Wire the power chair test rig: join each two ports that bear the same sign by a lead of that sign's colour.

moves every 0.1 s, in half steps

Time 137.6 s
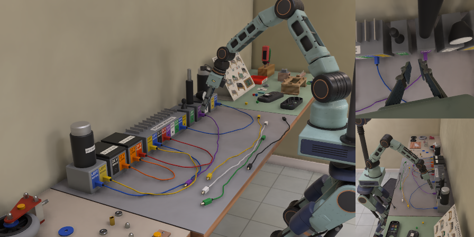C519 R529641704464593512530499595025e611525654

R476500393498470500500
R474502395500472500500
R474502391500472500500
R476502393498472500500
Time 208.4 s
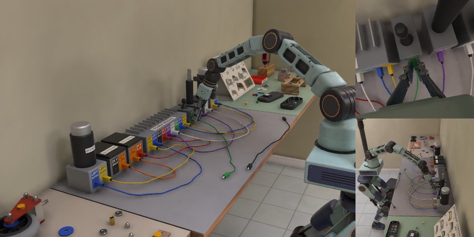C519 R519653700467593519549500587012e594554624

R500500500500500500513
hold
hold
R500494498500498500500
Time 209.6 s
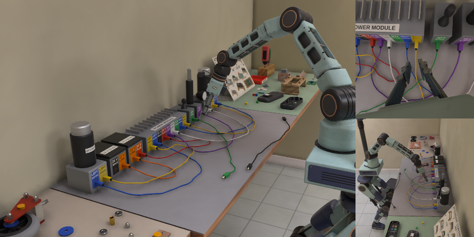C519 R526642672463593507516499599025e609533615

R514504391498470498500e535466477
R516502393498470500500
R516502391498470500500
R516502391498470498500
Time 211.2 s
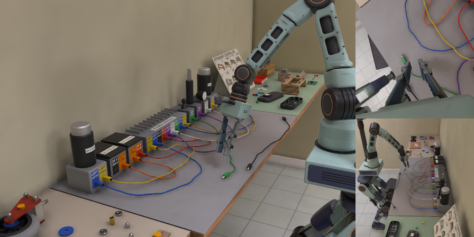C519 R539643577472593476434499575025e619514592

R511500418498476498500
R508500438498482500500
R505500468
R502500490
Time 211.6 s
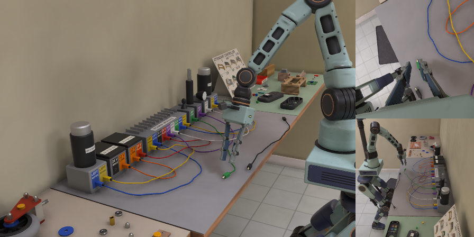C519 R541643563475593472425500566025e617513589

hold
R500500502500500500500
R500500502
R500504502
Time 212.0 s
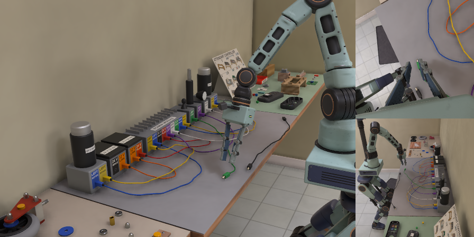C519 R541643564475593472425500566025e617513590

R498522508500498500500
R499544516
R499556518500498500500
R501556514500498500500
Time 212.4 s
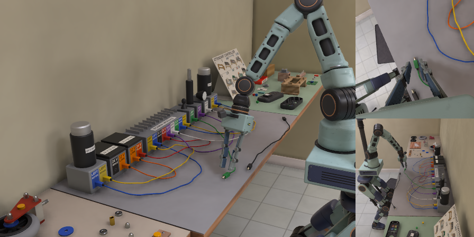C519 R541653567476593471424500565025e612517596

R502544508
R502530504
R500514502
R500504500
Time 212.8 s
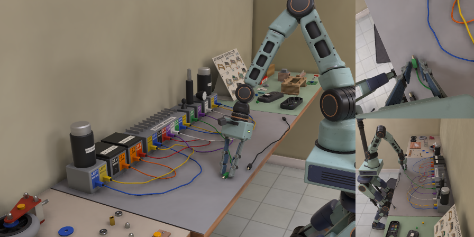C519 R541659567476593471424500564025e607521600

R500500500
hold
R500500500500500500475
hold
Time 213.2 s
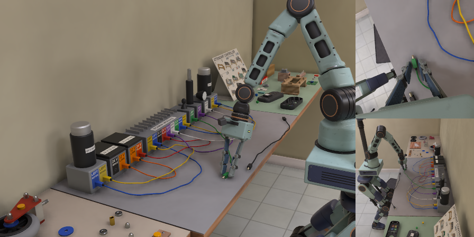C519 R541659567476593471424500565019e607521600

hold
hold
hold
hold
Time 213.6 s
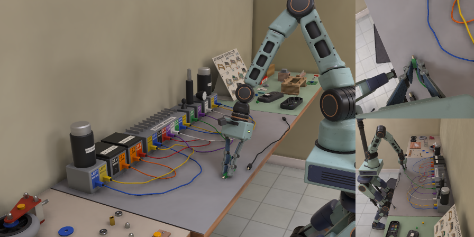C519 R541659567476593471424500565012e607521600

hold
hold
R498472502500510500500
R496446508500520500500
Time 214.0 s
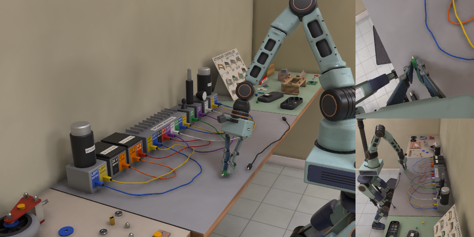C519 R541655568474593473427500568012e609520598

R493442528500528500500
R484452553500534500500
R477470577498536500500
R471484591500538500500
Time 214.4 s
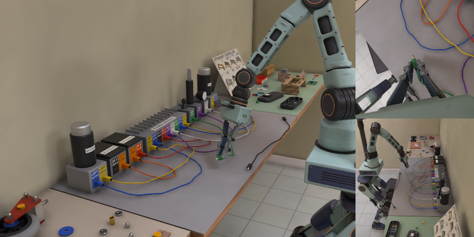C519 R537646580468593480446500584012e617514591

R468494601500538500500
R466496603500538500500
R466498603502538500500
R466496605502538500500
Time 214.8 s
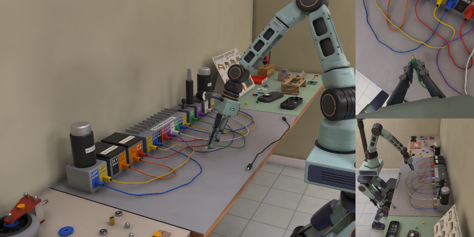C519 R530645603464593489473501596012e614516594

R466496603502538500500
R466496603502538502500
R464496603502538502500
R466496603502536500500
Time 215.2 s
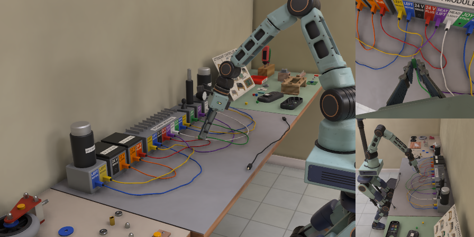C519 R522644626463593500501501600012e608519598

R466498603502538500500
R466498603502538502500
R464498603502538502500
R464502599502536500500
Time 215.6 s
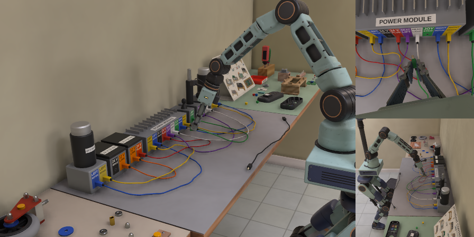C519 R514644648464593510528501596012e599525601

R461518590502534500500
R459530578502532502500
R466538549502524502500
R475536525502514500500
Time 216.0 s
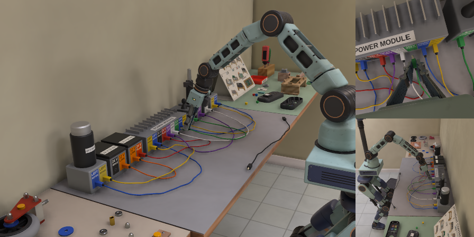C519 R507651662467593517547500588012e587535605

R486522509502506500500
hold
hold
hold
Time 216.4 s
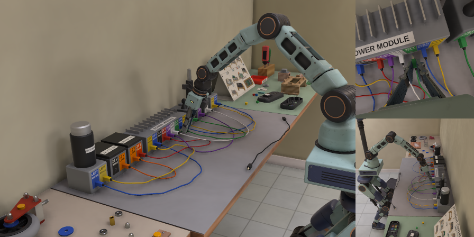C519 R506652663468593519549499587012e585537605

R492500502
R486500507
R486500509
R486500509
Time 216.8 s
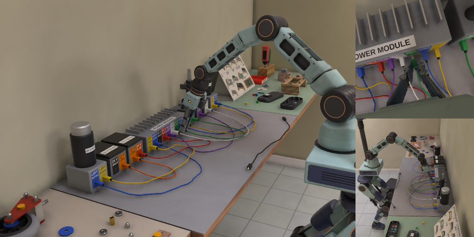C519 R503652664468593518549500587012e584539605

R488500506
R490500506
R492498504500500502500
R494496502
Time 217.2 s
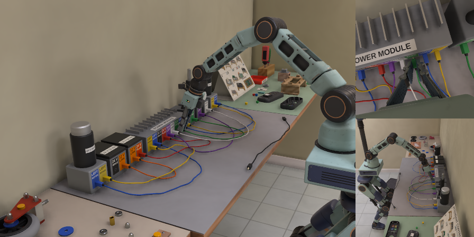C519 R501652665467593518549500587012e582540606

R494498502
R494500502502500502500
R494500502
hold
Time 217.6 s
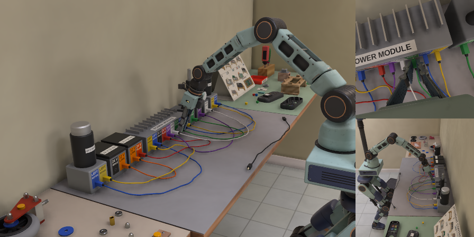C519 R501653666467593519549500587012e582541606

R496500502500500502500
hold
hold
R494500502
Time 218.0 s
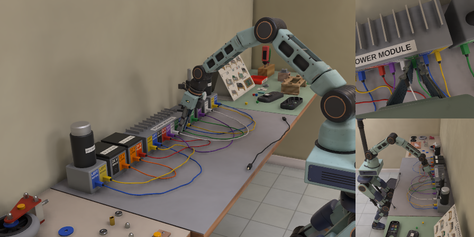C519 R501653666467592519549500587012e582541606

R490500504
R486500507
R488500506
R488500506
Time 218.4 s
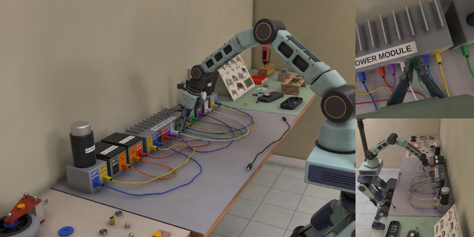C519 R500652666468593518549500587012e581542607

hold
hold
R494502502
R500502500502500502500
hold
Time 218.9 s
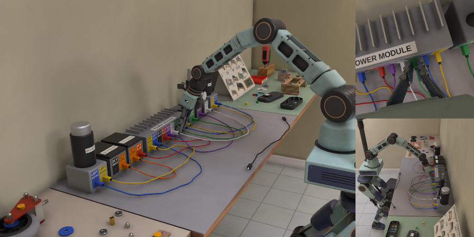C519 R500653666467593519549500587012e582541606

R500500500
hold
hold
R500500500500500500513
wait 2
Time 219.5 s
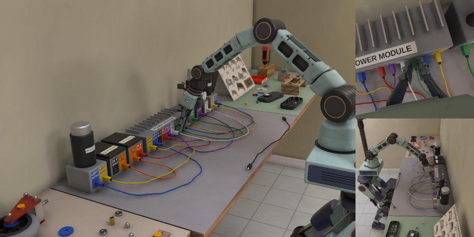C519 R500652666467593519549500587022e582541606

R500502500
hold
R500500500
R506484496500494500500
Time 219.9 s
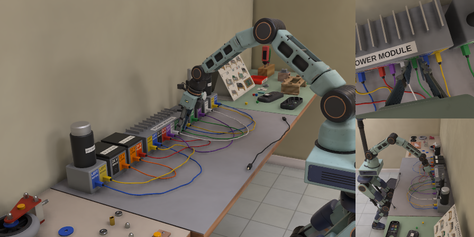C519 R500653666467593519549500587025e582541606

R514460489500486500500
R527448477500478500500
R540456458498470498500
R552470444498464498500
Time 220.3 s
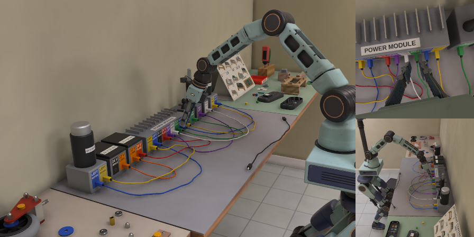C519 R506644661465593513535500594025e590534606

R556486436500462500500
R555498430500462500500
R555502430498462498500
R555502430498462498500
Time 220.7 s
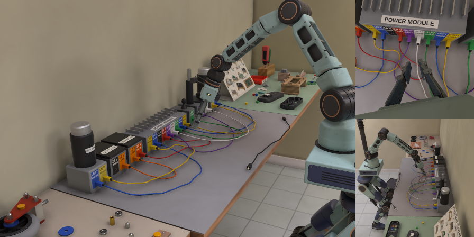C519 R518642646463593503507499600025e604526604

R555504430498462500500
R555504430498462500500
R557504430500460498500
R555502430500462498500
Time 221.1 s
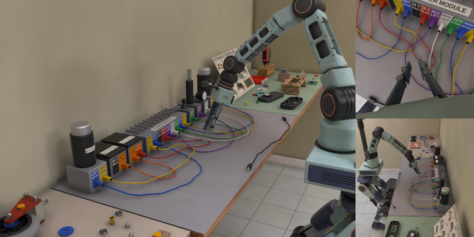C519 R530642631463593493478499598025e615521603

R555502430498462498500
R555504430498462498500
R553504432498462498500
R553502430498462500500
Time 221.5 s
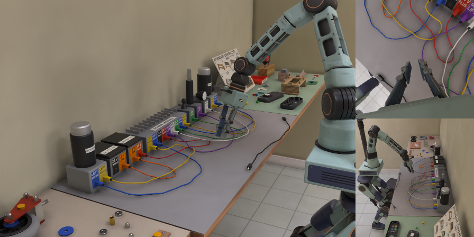C519 R542643615467593483451499587025e624518600

R555502430498462500500
R557502428498462498500
R553502430500462498500e530492489
R553502430500462498500e530494487
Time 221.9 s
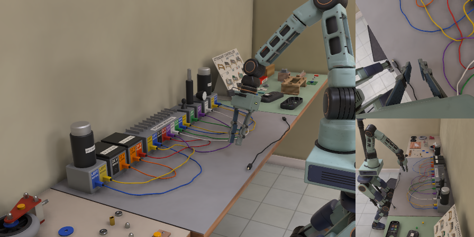C519 R554643600474593474429499570025e631516597

R553502432498464498500e523492483
R548502438498468500500e517492483
R536502453498474500500
R523502471498482498500
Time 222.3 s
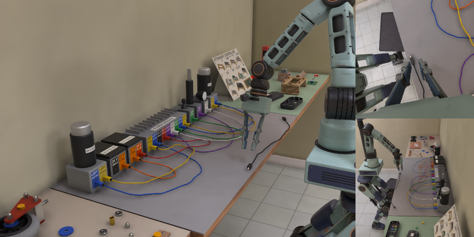C519 R564643587481593468414499551025e635514593

R510502488
hold
hold
hold
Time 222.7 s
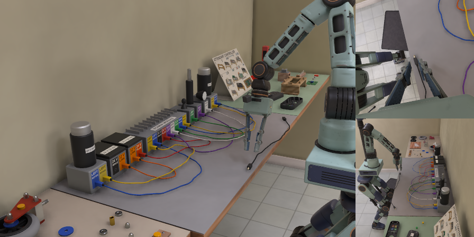C519 R566643585483593467412501548025e635514593

R496522496500498502500
R494544494500494502500
R494556492500494500500
R496554494500494500500
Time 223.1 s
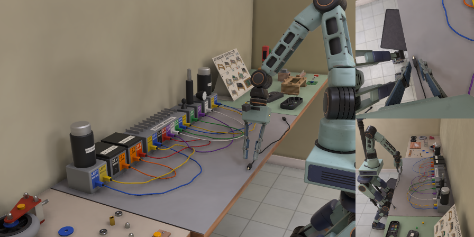C519 R565653584483593466410500544025e631518601

R498544496
R500530500
R500514498
hold
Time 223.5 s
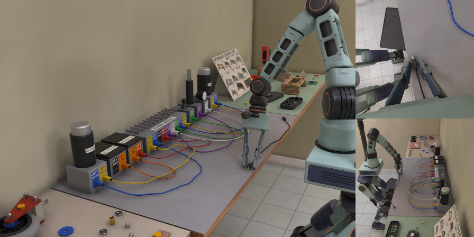C519 R564658583483592466410500544025e627522607

hold
hold
R500500500502500498475
hold
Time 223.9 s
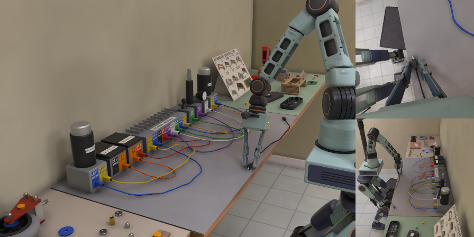C519 R564658583484593467410500544019e627522606

R500500500500500500500
hold
hold
hold
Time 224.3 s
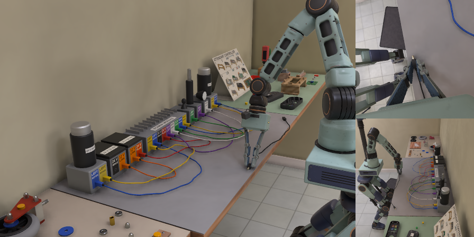C519 R564658583484593466410500544012e627522606

hold
hold
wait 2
R498474500500510500500
R492448498500520500500
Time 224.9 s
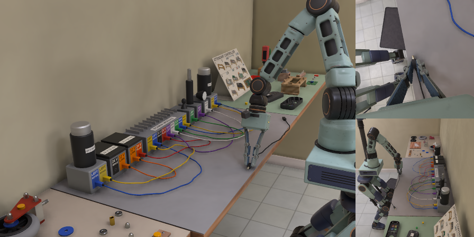C519 R564656584483593467411500546012e628520604

R476444493500528500500
R452454490498534500500
R429468487498536502500
R415482483500536502500
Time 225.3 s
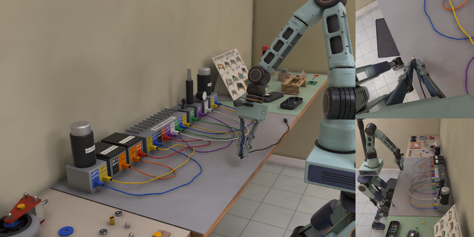C519 R555646582476593472425500566012e627513593

R405492482500536502500
R403496482500536502500
R401496482500538502500
R401496480500538502500
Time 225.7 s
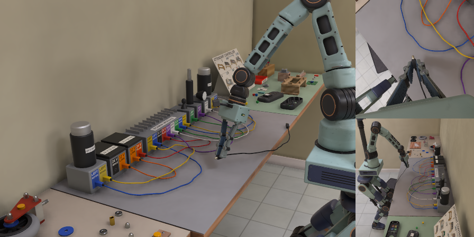C519 R534645577469593480446500584012e613513588

R401496480500536502500
R401498480500536502500
R399496478500536502500
R401496478500536500500
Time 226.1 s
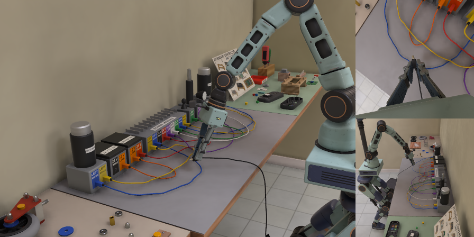C519 R512645573464593489471500596012e597515578

R401496478500538500500
R403498480500536502500
R403496480500536502500
R403496478500536502500
